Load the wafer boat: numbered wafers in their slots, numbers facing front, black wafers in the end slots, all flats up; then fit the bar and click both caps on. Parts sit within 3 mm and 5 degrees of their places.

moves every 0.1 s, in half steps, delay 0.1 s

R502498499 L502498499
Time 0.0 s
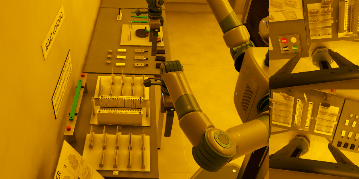C540 R531713586500600500496500600128e598640639 L541731466500600500496500600128e567675386

B503497499
B509489498
B518478496
B527468493
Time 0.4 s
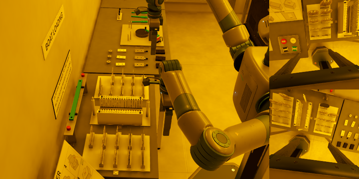C540 R530713588500600501496499600128e596640641 L539730468500600501496499600128e565675388

B534460491
B537455490
B538454490
B537456490
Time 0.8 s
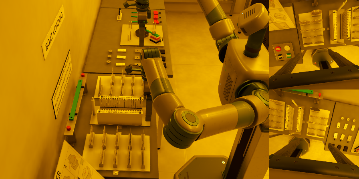C540 R515714611500600500499500600128e585640659 L521731491500600500499500600128e547675407

B534460491
B528466493
B520475495
B512485497
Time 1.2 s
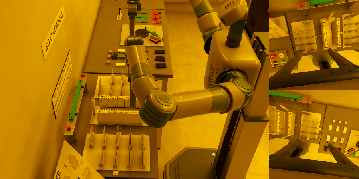C540 R503714631500600500501500600128e574640678 L506731511500600500501500600128e529675427

hold
hold
hold
hold
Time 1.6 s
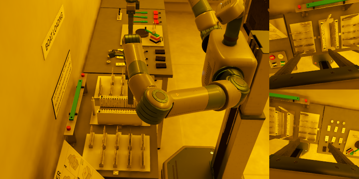C540 R503713633500600500501500600128e572640682 L505730512500600500502500600128e526675431

hold
hold
hold
hold
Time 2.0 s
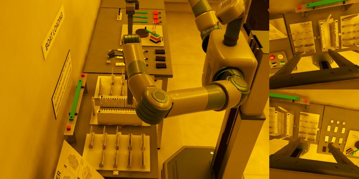C540 R502714634500600500502500600128e572640682 L504731513500600500502500600128e525675432

hold
hold
hold
hold
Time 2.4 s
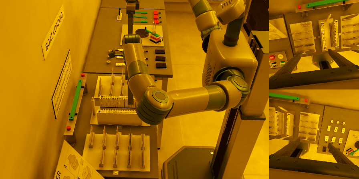C540 R502713633500600500502500600128e572640682 L504731513500600500502500600128e525675432

hold
L505500502502500499500
L510502507505498496500
L517504514508494494500
L523506522511490491500e499506498
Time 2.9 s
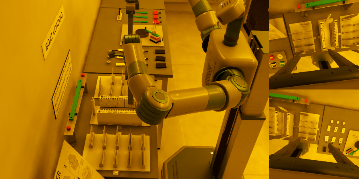C540 R502713633500600500502500600128e572640682 L505731513501600501501499600128e525675431

L529506531516488486500e500508496
L535506539519484480500e499514494
L543506546524482476500e498522492
L548502553527476472500e498524492
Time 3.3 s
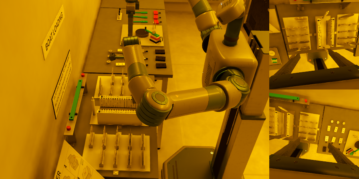C540 R502713633500600500502500600128e572640682 L509732519509599510493490599128e525677431

L552496562529472467500e499524489
L555488567531468462500e499528489
L557478573533464456500e501528488
L555466576533460452500e502530486
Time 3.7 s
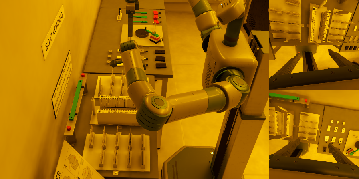C540 R502713633500600500502500600128e572640682 L518732530524592530474477594128e525680429

L549456579534454445500e502534486
L539444581533450439500e503536483
L528432580532446430500e503540483
L511422576531444424500e503546483
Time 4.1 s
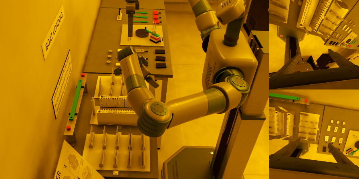C540 R502713633500600500502500600128e572640682 L527725544540573556441473576128e526685426

L491412572531442418500e506546480
L468410565530438412500e509542481
L445412554527436406500
L420418541524434399500
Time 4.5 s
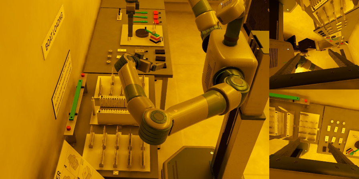C540 R502714633500600500502500600128e572640682 L526711558542538582411500546128e527692423

L395430526522434395500
L373450510522434389500e514546478
L356476493520434385500
L346506476518434382500
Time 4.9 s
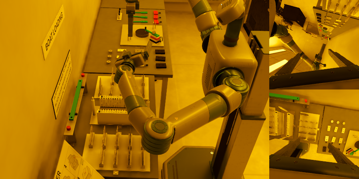C540 R502713633500600500502500600128e572640682 L508698564518505598417555512128e530699419

L341538460518434380500
L343568444517434382500
L355594437513436389500
L372610431505438401500e509524491
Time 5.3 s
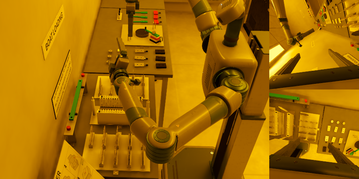C540 R502713633500600500502500600128e572640682 L480703558476496597476597498128e533707415

L392616433497440416500
L414620438485444430500e493502508
L434616442475450441500e482490519
L456612443468458449500e481480520
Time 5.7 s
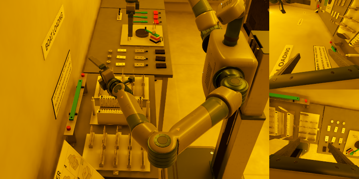C540 R502713633500600500502500600128e572640682 L459723545445518581532595501128e534710414

L477606440463466453500e480476523
L498602437460470455500e480476523
L515596436460474455500e478478523
Re494498496 L529584434461476454500e480476524
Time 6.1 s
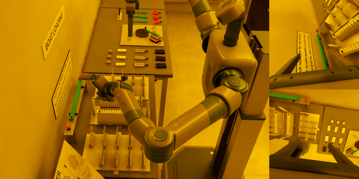C540 R502713633500600500502500600128e572640682 L453743535439552560560579493128e531706418

L537568432463478453500e483474521
L544552432466478454500e482476524
L548538432471478456500e484478523
L552524436475480459500e487480519
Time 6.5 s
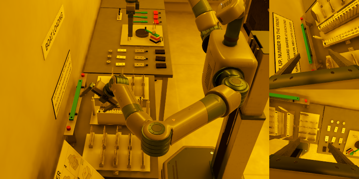C540 R502713633500600500502500600128e572640682 L458757523451579537582556488128e528702421

L555512442475482461500e487482519
L557504447476484462500e487484519
L555496453480486465500e490486516
L553490456481486469500
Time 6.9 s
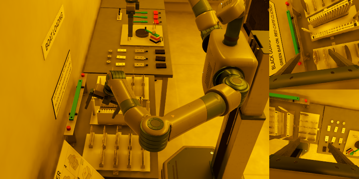C540 R502714633500600500502500600128e572640682 L468761512470593519594532491128e526699423

L551488461483490473500
L549486467484492474500
L544486471487494477500
L538486476489496481500e493498510
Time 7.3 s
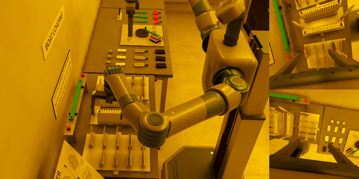C540 R502713633500600500502500600128e572640682 L477759505487599507599513496128e526695425

L531486481491496484500
L524488485492498488500
L519490489496498491500
hold
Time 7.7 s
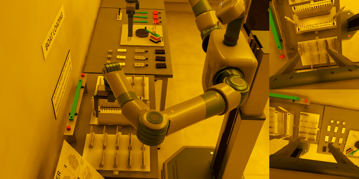C540 R502713633500600500502500600128e572640682 L483757501498600501600502498128e525694426

L507496497
L503498497499500498500
hold
L502498499
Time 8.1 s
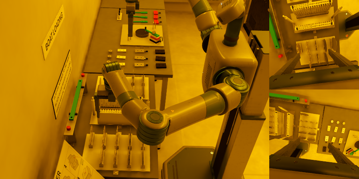C540 R502713633500600500502500600128e572640682 L484756501500600500600500498128e525694426

hold
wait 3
L504496498
hold
hold
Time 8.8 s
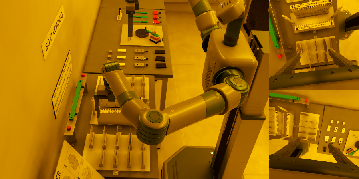C540 R502713633500600500502500600128e572640682 L484756500500600500600500498128e525694426

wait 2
R503498501
R504498505
R504496509501500502500
R505496515
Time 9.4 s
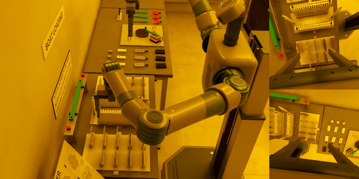C540 R502713634500600500502500600128e572640682 L484756500500600500600500498128e525694426

R508496523500500504500
R509496529500500504500e521504512
R511496534501500506500e526502513
R511494539501500506500e528502514
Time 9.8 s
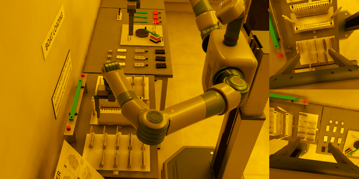C540 R503713637498600500502500600128e575641685 L484756500501600500600499498128e525694426

R513496543501502506500e532506518
R515498546501500506500e536508521
R518500549501500506500e539512524
R520500553500500509500e543514527
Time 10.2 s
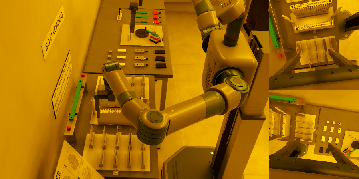C540 R504713645494600500502500600128e582642689 L484756500500600500600500498128e525694426

R520502554500500509500e546518529
R523506555500498509500e548522529
R525510555500496509500e549528530
R527514554498496510500e551532530
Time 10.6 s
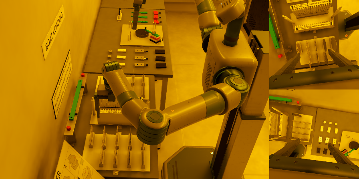C540 R508713655489599499501501600128e591645695 L484756500500600500600500498128e525694426

R526518552497496508500e552536531 L502498499
R526524547497494508500e549542530
R524526544498492510500e547548531
R524532538496492511500e545552530
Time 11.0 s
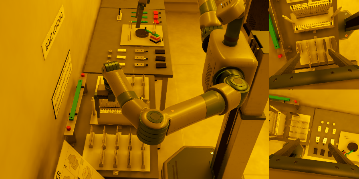C540 R512717665483598497498503600128e602653701 L484756501500600500600500498128e525694426

R523536531495490509500e540556530
R522540523493490510500e535562528
R518544516493488508500e530568528
R516548506493486508500e525572526
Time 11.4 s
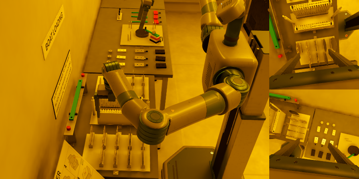C540 R516724671477597492492506599128e611664707 L484756501500600500600500498128e525694426

R513552499492486506500e515576524
R510556489490484507500e507580521
R507556481489482505500e502580519
R502556471488482503500e490586518
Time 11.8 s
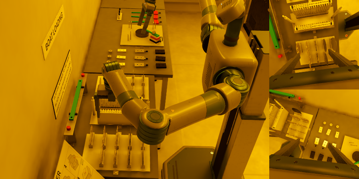C540 R518733672474595484482512598128e615679712 L484756501501600500600499498128e525694426

R500556461488480503500e480586514
R495556452490478502500e470590511
R491552442490476502500e459590508
R488550435490474502500e451592503
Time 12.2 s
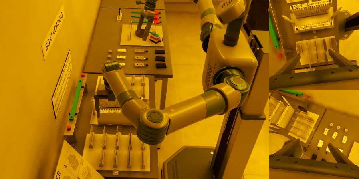C540 R517744666474593473470518594128e613693714 L484756501500600500600500498128e525694426

R486544427490472502500e443584500 Le501500502
R484540422492470502500e432574496
R482534413493466503500e425566490
R480530404495464502500e415564486
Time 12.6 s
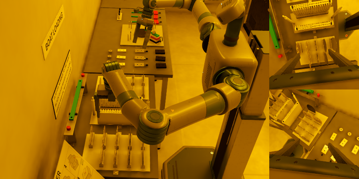C540 R514753655478591464455523586128e605707715 L484756501500600500600500498128e525694426

R481526405497464503500e409554480
R484520408499466503500e410538477
R488514411501464502500e412526476
R490510415503464503500e411518473
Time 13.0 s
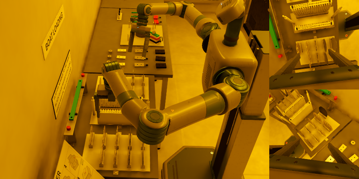C540 R511758638486590458437525573128e590716712 L484756501500600500600500498128e525694426

R489506419505464502500e409510469
R491504423508466503500e410500466
R495502426510466502500e411492464
R497500431511466504500e418484465
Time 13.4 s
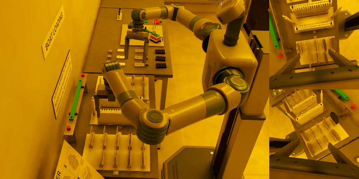C540 R509760623495591458421522558128e574718706 L484756501500600500600500498128e525694426

R498498437511468506500e421478461
R498496444513468505500e426470463
R499494450515470504500e426468459
R498494457515472504500e433464460
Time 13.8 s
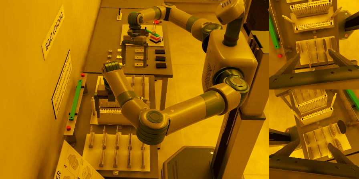C540 R508760611500594465410516541128e560714700 L484756500500600500600500498128e525694426

R499494463516474506500e440462461
R501492469518474505500e445458461 Le497504503
R501492473518476505500e449458462 Le497502503
R501492478517478503500e455456464
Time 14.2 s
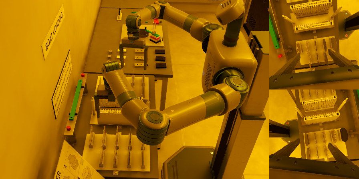C540 R507760604503597475404509526128e549707693 L484756500500600500600500498128e525694426

R499492483517480503500e461456467
R499492487515482504500e465460466
R498490490515484504500e467464467
R499492494515486504500e475464474
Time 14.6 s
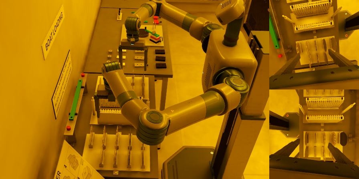C540 R507758601503599486401505514128e541699687 L484756500500600500600500498128e525694426

R500492496513488505500e476468471
R500492496512490503500e481468478
R501492497510490502500e485474481
R500494500508492503500e487480482
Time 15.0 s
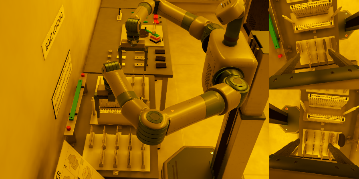C540 R506757600501600495400502506128e537693682 L484756500500600500600500498128e525694426

R500494500507494501500
R500496500505496502500
hold
hold
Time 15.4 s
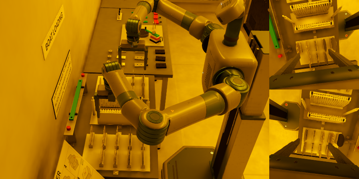C540 R506756600500600499400500502128e536689680 L484756500500600500600500498128e525694426

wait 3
R504496498
hold
R504496500
hold
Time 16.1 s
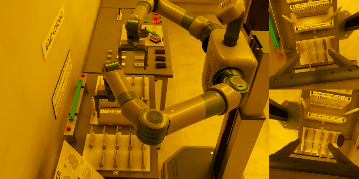C540 R506756600500600500400500502128e535689679 L484756500500600500600500498128e525694426

hold
R502498499
R502502499500500500460 L498500501500500500460
R502516499500500500460 L480504500500500500460
R502532499500500500460e496510495 L461512500498500501460
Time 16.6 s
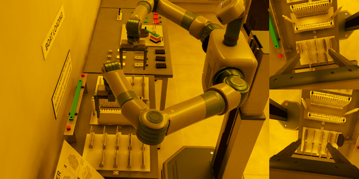C540 R506757600500600500400500502101e536689679 L484756500501600500600499498128e525694426

R502548499500500500460e494520496 L445530501
R502554499500500500460 L444548503499500503500
R503556501500500500466 L457562502
R503554501 L474566501501500502460
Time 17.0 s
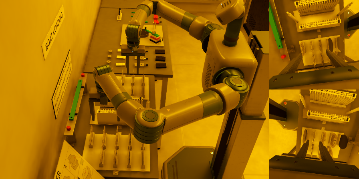C540 R506765600500600500400500502029e535692679 L474763501501600499600499498093e522697430

R504544498 L489556501501500502460
R504532498 L497542499501500502460
R502518499 L502528499501500502471
R503510501 L504516498
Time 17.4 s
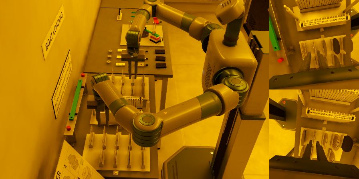C540 R506773599500600500400500502018e534698679 L472773501500600500600500498019e521703431

hold
hold
hold
L503516501
L501532502
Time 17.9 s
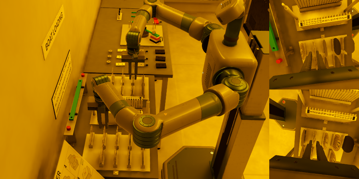C540 R506774600500600500400500502018e534698679 L472774501500600500600500498019e521704431

L500536500
L500526500
R502498499 L502514499
hold
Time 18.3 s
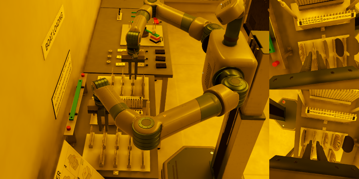C540 R506774600500600500400500502018e534698680 L472780501500600500600500498019e521707431

hold
L502498499500500500492
hold
hold
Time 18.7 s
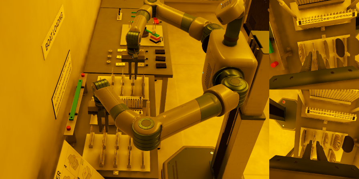C540 R506774600500600500400500502018e534698679 L472781501500600500600500498018e521708431

hold
L502498499500500500489
hold
L502494499e497490503
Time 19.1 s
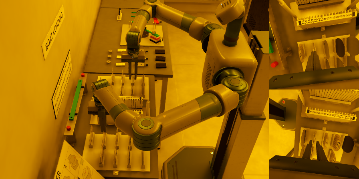C540 R506774600500600500400500502018e534698679 L472781501500600500600500498000e521708431

L503476501e496482506
L503452501
L503424503
L507408506
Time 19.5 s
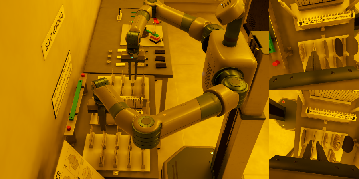C540 R506774600500600500400500502018e534698679 L472777501500600500600500498000e521705431

L514396520
L522398538
L534414564e483450539
L543438584
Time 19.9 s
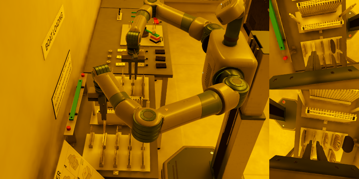C540 R506774599500600500400500502018e534698679 L474760504500600500600500498000e520697433

L549462598
L553482606
L552494608500500500500
L548498610
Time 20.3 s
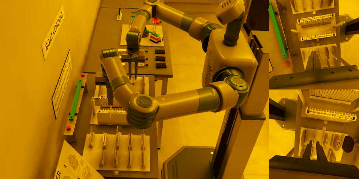C540 R506774600500600500400500502018e534698679 L481752521500600500600500498000e515691443

L536502613e468496594
L527510611e472498597
L515530590
L508550565
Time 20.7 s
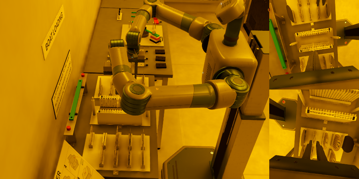C540 R506774600500600500400500502018e534698679 L488752541500600499600500498000e509689460

L502556534
L502550514
L501534502
L504520498
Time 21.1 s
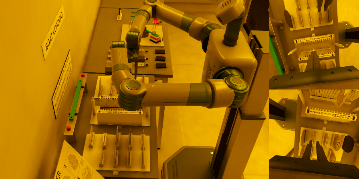C540 R506774600500600500400500502018e534698679 L488761550500600499600500498000e507694468

L502508499
hold
hold
hold
